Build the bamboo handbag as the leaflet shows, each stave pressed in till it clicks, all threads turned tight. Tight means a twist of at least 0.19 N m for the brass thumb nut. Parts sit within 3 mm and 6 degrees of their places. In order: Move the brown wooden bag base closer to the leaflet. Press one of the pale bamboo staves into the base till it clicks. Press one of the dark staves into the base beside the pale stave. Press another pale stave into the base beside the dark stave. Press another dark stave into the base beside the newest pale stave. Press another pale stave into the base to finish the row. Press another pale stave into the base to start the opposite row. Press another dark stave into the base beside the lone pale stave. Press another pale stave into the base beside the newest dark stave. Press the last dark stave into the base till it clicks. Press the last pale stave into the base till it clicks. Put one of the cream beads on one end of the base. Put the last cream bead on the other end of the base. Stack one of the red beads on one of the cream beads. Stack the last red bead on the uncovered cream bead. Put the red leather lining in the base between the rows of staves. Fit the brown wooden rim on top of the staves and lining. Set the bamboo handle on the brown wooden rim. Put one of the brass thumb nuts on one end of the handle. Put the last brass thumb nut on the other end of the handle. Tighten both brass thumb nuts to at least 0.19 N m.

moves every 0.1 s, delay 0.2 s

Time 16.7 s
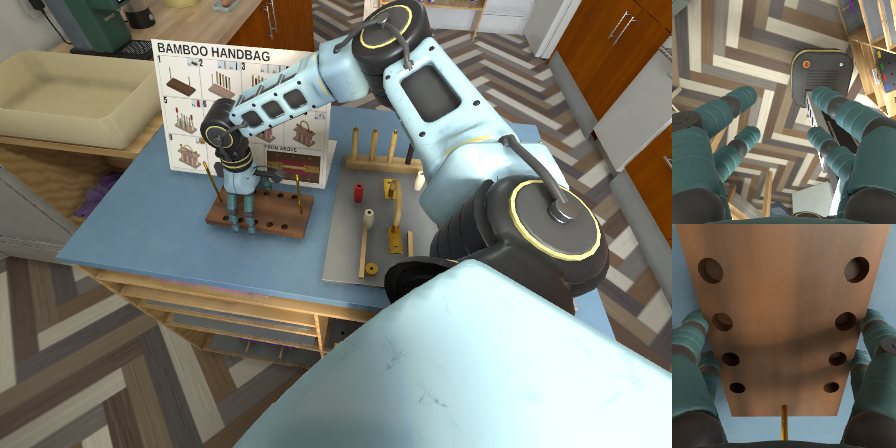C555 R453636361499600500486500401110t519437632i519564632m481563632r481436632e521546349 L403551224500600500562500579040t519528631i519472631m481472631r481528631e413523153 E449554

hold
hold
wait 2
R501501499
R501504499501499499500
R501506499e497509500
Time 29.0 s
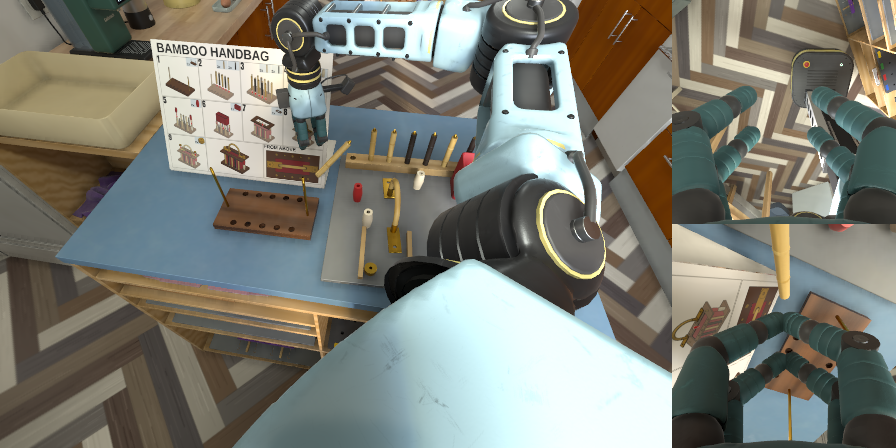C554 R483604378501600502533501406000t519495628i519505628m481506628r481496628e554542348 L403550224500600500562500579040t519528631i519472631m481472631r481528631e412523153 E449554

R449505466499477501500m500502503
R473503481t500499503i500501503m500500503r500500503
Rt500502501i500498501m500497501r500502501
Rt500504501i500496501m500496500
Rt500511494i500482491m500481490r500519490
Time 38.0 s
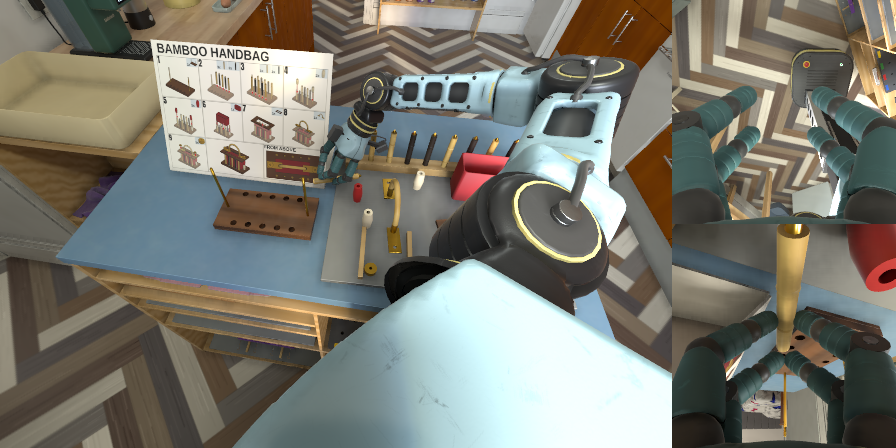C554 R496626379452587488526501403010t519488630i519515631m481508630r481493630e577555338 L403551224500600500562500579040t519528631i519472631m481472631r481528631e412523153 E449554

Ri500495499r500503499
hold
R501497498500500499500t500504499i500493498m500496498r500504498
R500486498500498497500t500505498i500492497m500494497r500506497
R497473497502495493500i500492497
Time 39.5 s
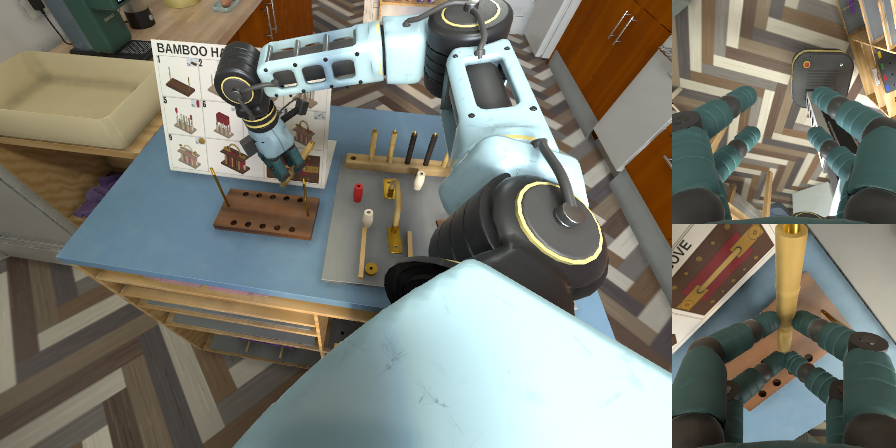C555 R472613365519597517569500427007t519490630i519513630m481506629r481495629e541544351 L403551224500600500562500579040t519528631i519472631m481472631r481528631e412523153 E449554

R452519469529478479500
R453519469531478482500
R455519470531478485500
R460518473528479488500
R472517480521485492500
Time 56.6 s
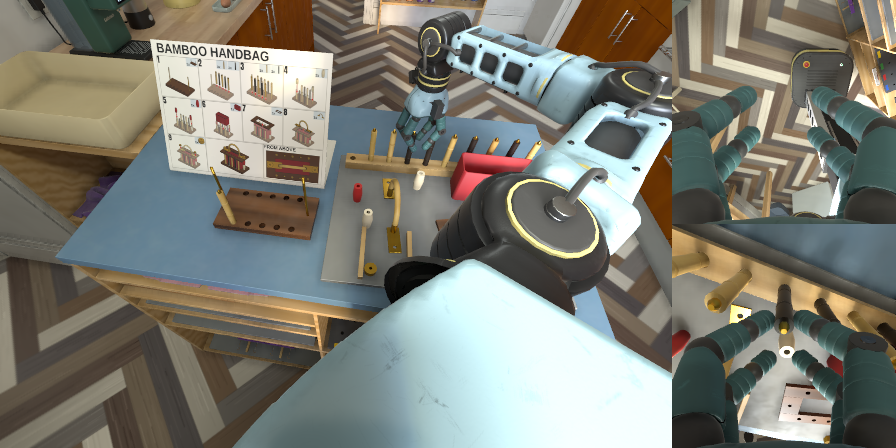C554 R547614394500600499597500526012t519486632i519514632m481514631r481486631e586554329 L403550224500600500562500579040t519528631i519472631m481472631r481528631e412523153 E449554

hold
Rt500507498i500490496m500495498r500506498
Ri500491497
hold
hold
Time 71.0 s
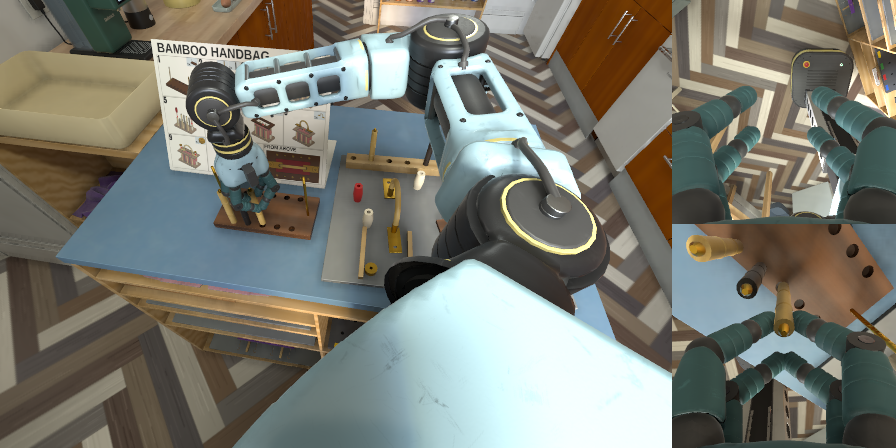C555 R462611346503600503582496558006t518489630i519512630m481505628r481495628e536549351 L403551224500600500562500579040t519528631i519472631m481472631r481528631e412523153 E449554

Rt500513495i500479489m500487493r500513493
hold
hold
hold
hold
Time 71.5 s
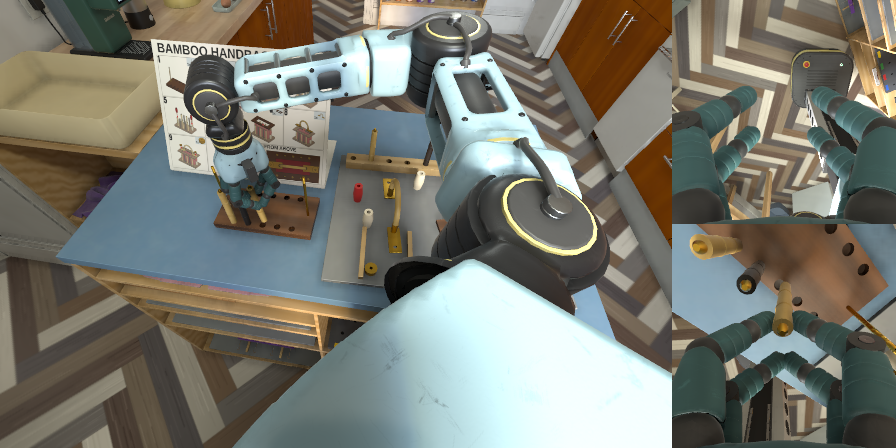C554 R462610346503600503581496558008t518488631i519512630m481505628r481495628e537548351 L403551224500600500562500579040t519528631i519472631m481472631r481528631e412523153 E449554

hold
R501500500
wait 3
R501499499498500502500
R501499500497500504500
R501500500
R502502500
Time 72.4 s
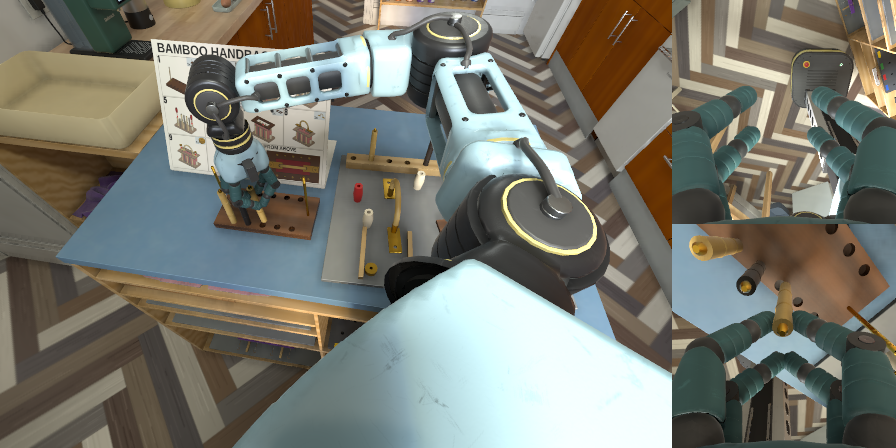C554 R462610346503600502582496558008t518488631i519512630m481505628r481495628e537549351 L403551224500600500562500579040t519528631i519472631m481472631r481528631e412523153 E449554

R501506499
R501508499
R501509500
R501508500
hold
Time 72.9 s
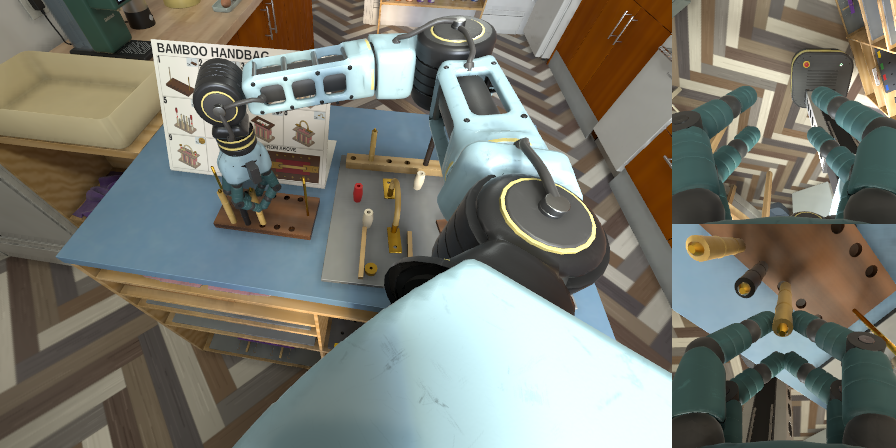C554 R462612346500600500582500558008t518488631i519512630m481505628r481495628e538549351 L403551224500600500562500579040t519528631i519472631m481472631r481528631e412523153 E449554

Rt501516493i499477488m500484491r500516491
Rt501519492i499473485m500480488r500520488
Rt500521489i499469481m500476484r500524484
R501503500499500500500t500524487i499466477m500473481r500527481
R501501500t500527484i499461471m500468475r500532475
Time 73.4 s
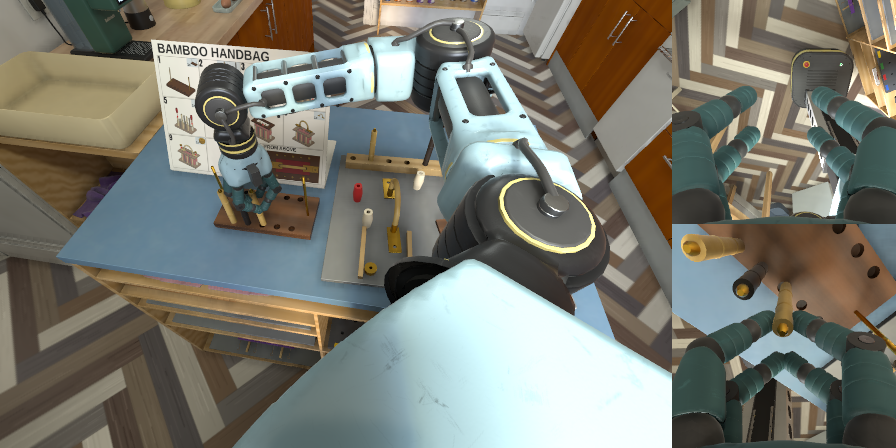C554 R462613347500600500582500558007t519488630i519512630m481505628r481495628e538550352 L403551224500600500562500579040t519528631i519472631m481472631r481528631e412523153 E449554

R501495500t500528483i499460469m500467473r500533473
R501488500
R501488500499500501500t500526485i499462472m500469476r500530476
Rt500521489i499469480m500476484r500524484
R502497499t500515494i499476488m500484491r500516491
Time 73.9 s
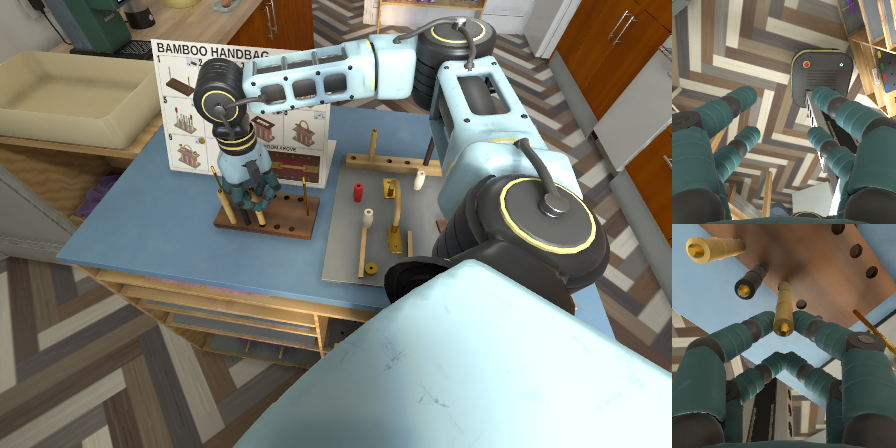C554 R462612346500600500582500558006t518489630i519511630m481505628r481495628e538550351 L403551224500600500562500579040t519528631i519472631m481472631r481528631e412523153 E449554

Rt500513495i499479490m500486493r500513493
Ri499479489
Ri499479489m500486492
R501501498
R501502497501500500500
R501505497
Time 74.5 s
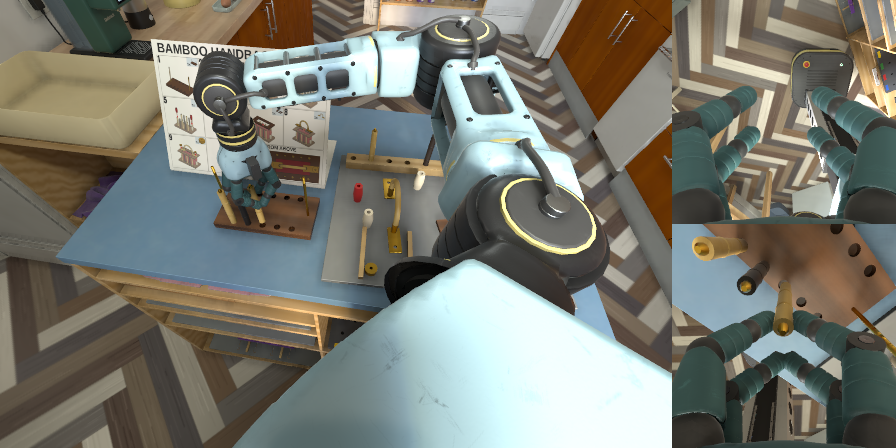C554 R462610346499600499582501558008t518488631i519512631m481506629r481495629e539549351 L403551224500600500562500579040t519528631i519472631m481472631r481528631e412523153 E449554

R501508498
R501509499
R501508499
hold
Rt500515493i499477488m500484491r500516491
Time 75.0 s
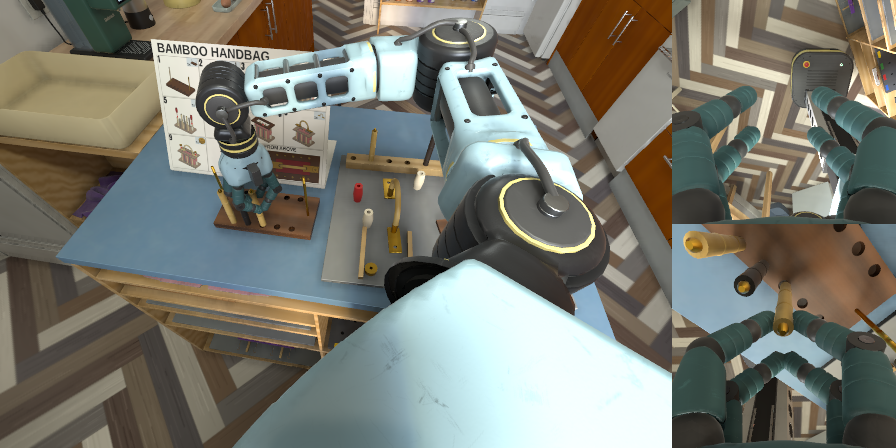C554 R462613346499600500582501558008t518488631i519512631m481505629r481495629e539550351 L403551224500600500562500579040t519528631i519472631m481472631r481528631e412523153 E449554

Rt500518491i499473484m500480487r500520487
R501502500t500521489i499469481m500476484r500524484
Rt500524487i499465477m500473480r500527480
R501501500t500527484i499461471m500468475r500532475
R502494500500500501500t500528483i499460469m500467473r500533473
R502487500i499460469
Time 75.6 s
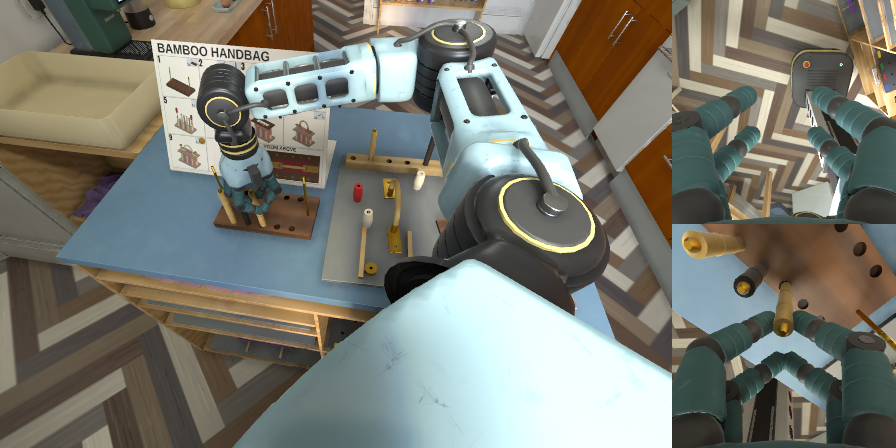C554 R462613346499600500582501558007t518489630i519512630m481505628r481495628e539550351 L403551224500600500562500579040t519528631i519472631m481472631r481528631e412523153 E449554

R501487499t500526485i499462472m500470476r500530476
R501492499t500521489i499468480m500476484r500524484
Rt501515494i499476488m500484491r500516491
Rt501513495i499479490m500487493r500513493
Ri499479489
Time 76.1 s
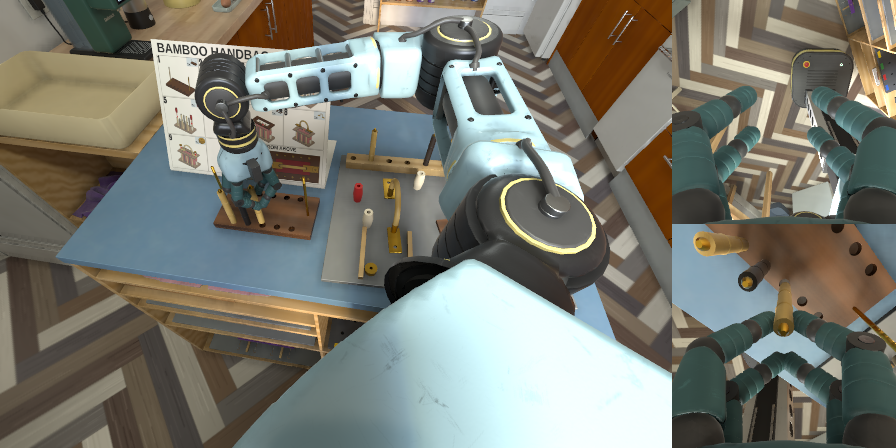C554 R463610346498600500582502558007t518489630i519512630m481505628r481495628e540549351 L403550224500600500562500579040t519528631i519472631m481472631r481528631e412523153 E449554

Ri499478489m500486492
R500501500
R498502501
R498505501
R499508501
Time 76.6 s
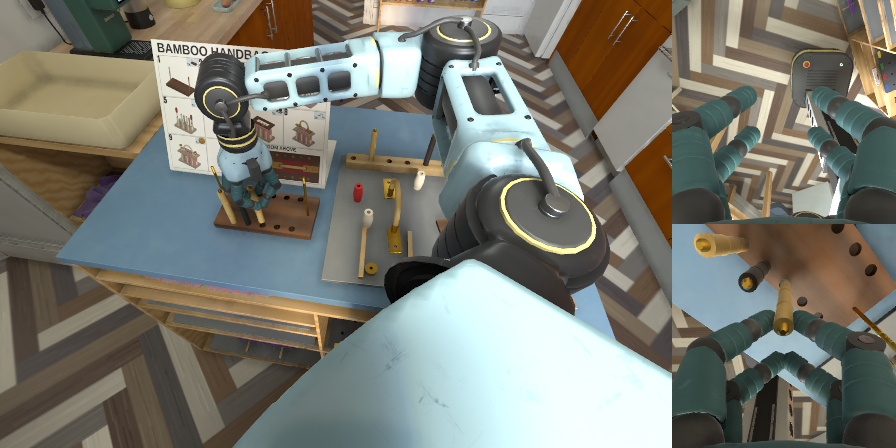C554 R462610346498600500582502558008t519488631i519512631m481505628r481495629e540549351 L403551224500600500562500579040t519528631i519472631m481472631r481528631e412523153 E449554

R501509500
R501508500
hold
R501502499
Rt499517492i500474486m500482489r500518489
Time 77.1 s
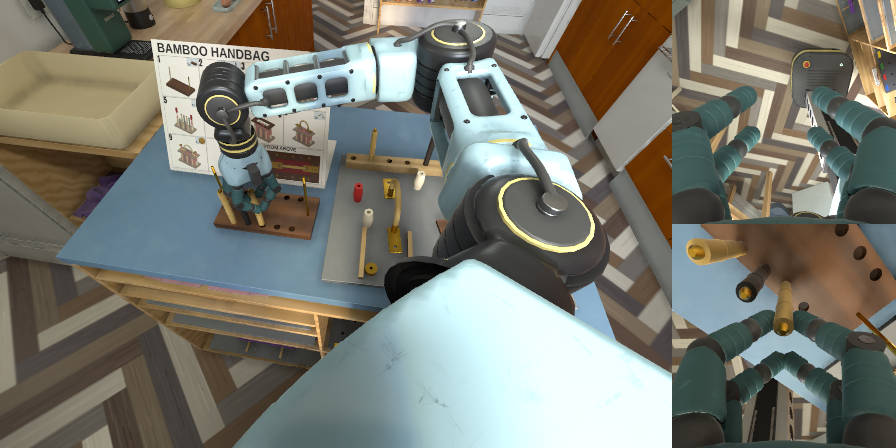C554 R462613346498600500582502558007t519488631i519512631m481505628r481495629e539550351 L403551224500600500562500579040t519528631i519472631m481472631r481528631e412523153 E449554

R501502500499500500500t499520490i500470482m500478486r500522486
Rt500522488i500467479m500474483r500525483
Rt500525486i500464475m500471479r500529479
R501500499t500528483i500459469m500467473r500533473
R501493499
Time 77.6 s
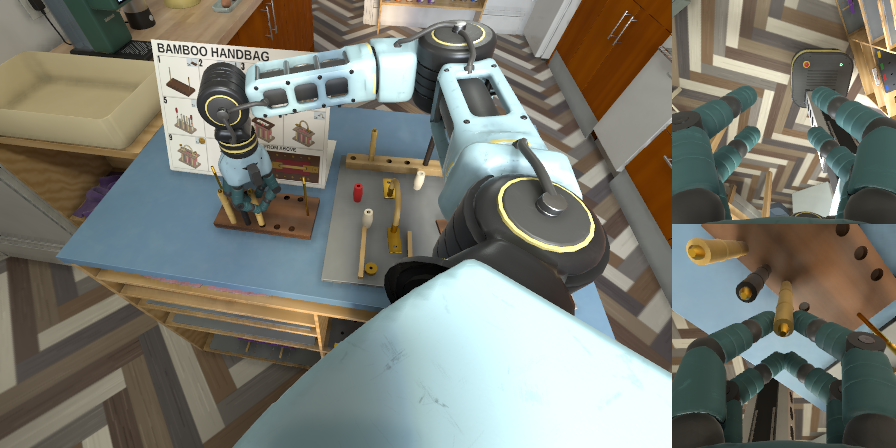C554 R462613346498600500582502558007t519489630i519512630m481505628r481495628e539551351 L403551224500600500562500579040t519528631i519472631m481472631r481528631e412523153 E449554

R501486499e499492500 Le500500500
R501486500t500526485i500462472m500470476r500530476
Rt500520489i500468480m500476484r500524484
Rt500515493i500476487m500484490r500516490
Rt500513495i500479490m500487493r500513493
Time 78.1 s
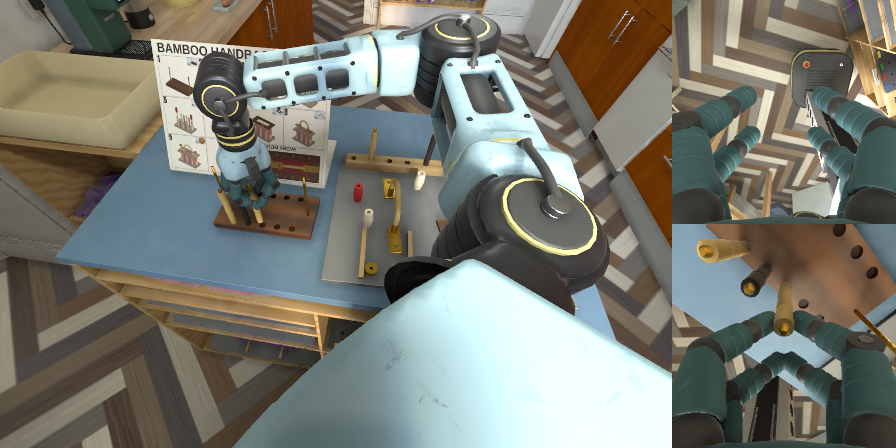C554 R462610346498600499582502558006t518489630i519512630m481505628r481495628e539549351 L403550224500600500562500579040t519528631i519472631m481472631r481528631e412523153 E449554

Ri500479489
hold
R501501498
R502503498500500499500
R502506498
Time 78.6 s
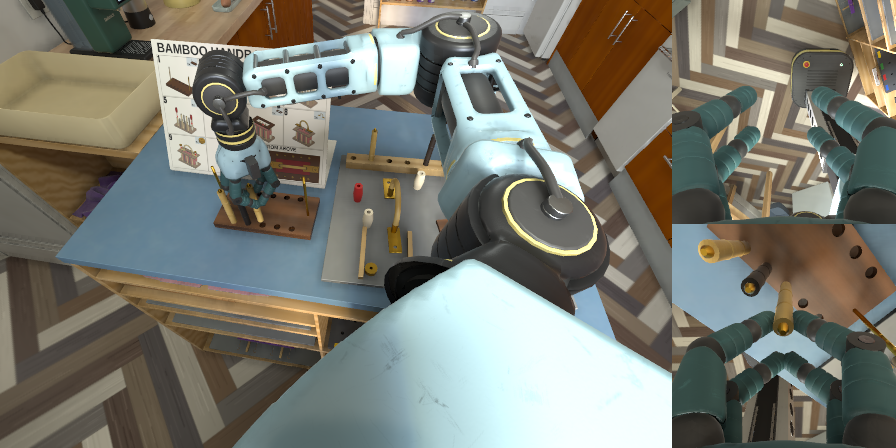C554 R462610346498600499582502558007t518488631i519512631m481505628r481495628e539548351 L403550224500600500562500579040t519528631i519472631m481472631r481528631e412523153 E449554

R501508499
R501509499
R501509500
R501506500
hold
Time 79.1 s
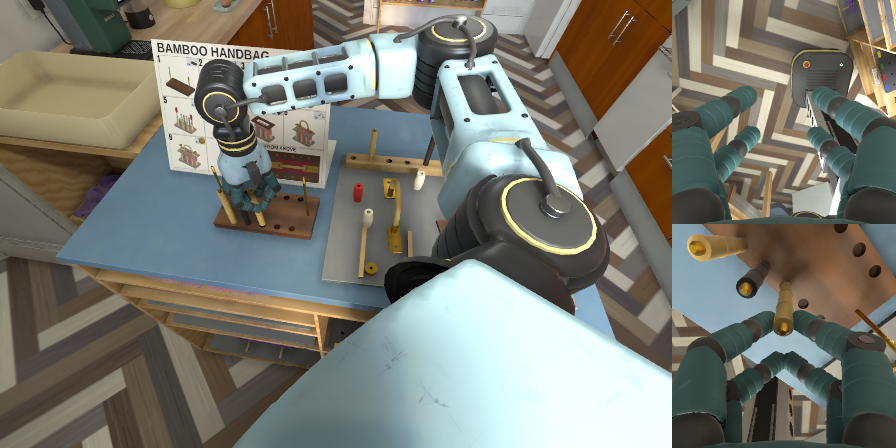C554 R462613346499600499582501558007t518488631i519512631m481505628r481495628e539549351 L403550224500600500562500579040t519528631i519472631m481472631r481528631e412523153 E449554

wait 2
R501500499
R501503499
R501505499
R501505499
R501503499
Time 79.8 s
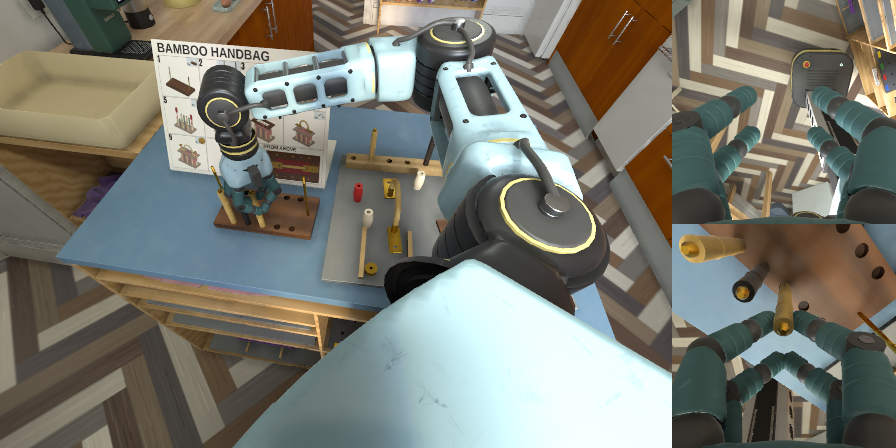C554 R462614346499600499582501558007t518488631i519512631m481505628r481495628e539550351 L403550224500600500562500579040t519528631i519472631m481472631r481528631e412523153 E449554

hold
R501501500t501515493i499477488m500484491r500516491
Rt501518491i499472484m500480488r500520488
Rt500521489i499469481m500476484r500524484
Rt500523487i499465477m500473481r500527481
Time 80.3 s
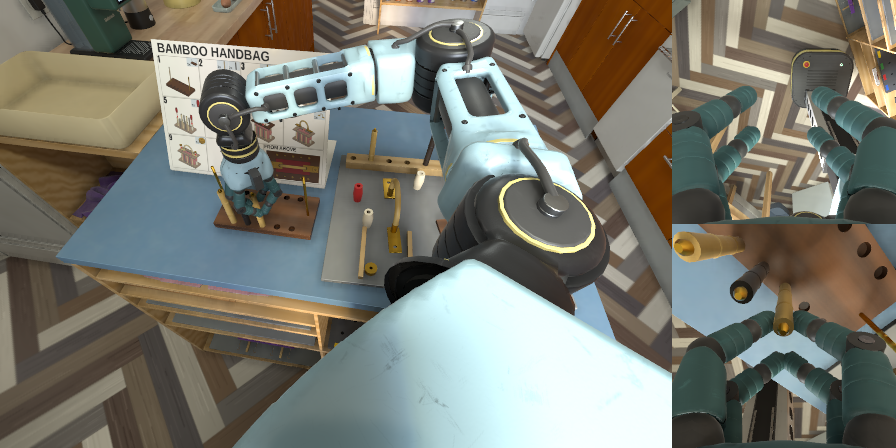C554 R462616346499600499582501558007t519488631i519512631m481505628r481495628e538550351 L403550224500600500562500579040t519528631i519472631m481472631r481528631e412523153 E449554

Rt500527484i499461471m500468475r500532475
R500503499t500528483i499459468m500467473r500533473
R500505499
R501506499
R501507500
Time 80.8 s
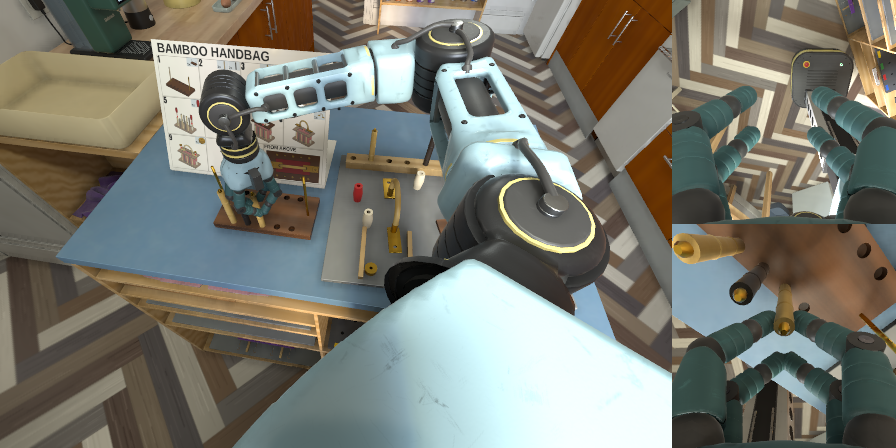C554 R462616346499600499582501558006t519489630i519512630m481505628r481495628e538550351 L403550224500600500562500579040t519528631i519472631m481472631r481528631e412523153 E449554

hold
hold
R501506501
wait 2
R501504501500500499500t500515493i500477488m500481489r500519489
R501501501500500498500t500499500i500499500m500499500r500499500
R501492501t500498500i500502500m500502500r500498500
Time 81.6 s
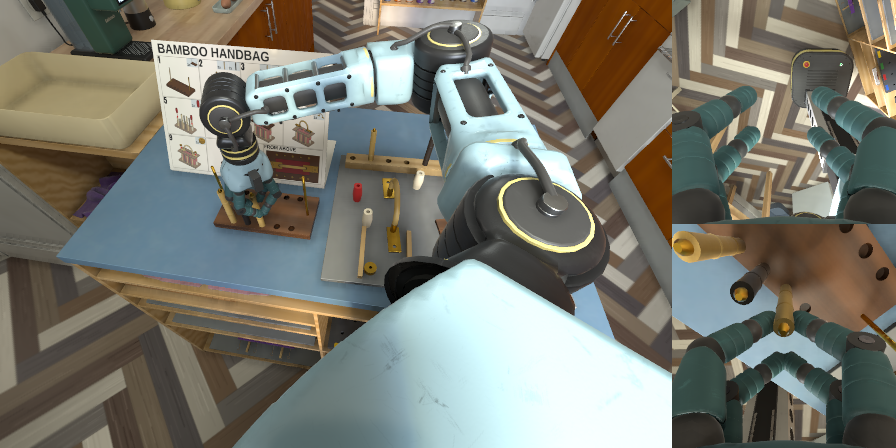C554 R461616346498600500582501558006t519489630i519512630m481505628r481495628e538551352 L402551224500600500562500579040t519528631i519472631m481472631r481528631e412523154 E449554

R502482501t500496500i500504500m500504500r500496500
R509468504500503500500t500490500i500510500m500513501r500488501
R520460508500506500500t500483500i500516500m500518502r500482502
R541467517500513500500t500488501i500512501m500516502r500484502
R560480527499520499500t500495500i500506500m500511501r500489501
